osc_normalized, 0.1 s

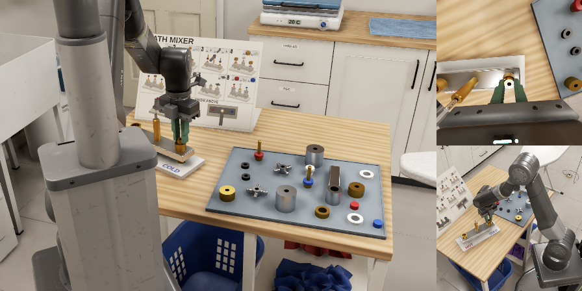R 412 -312 97, 0 0 -100, -88 -48 0, 19. Base. Camera -660 67 737, 78 -36 -51, -42 -91 0

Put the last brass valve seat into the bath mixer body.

[0.000, 0.000, 0.000, 0.000, 0.000, 0.000, 0.84, 0.000, 0.000, 0.000]
